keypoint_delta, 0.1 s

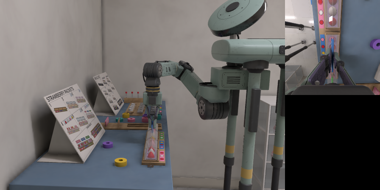R 47 336 1211, 0 100 0, -100 0 6, 6. Base. Camera 447, 0 16 99, 100 -1 0

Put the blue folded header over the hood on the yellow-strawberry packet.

R501505500494500500506500499 B500500500
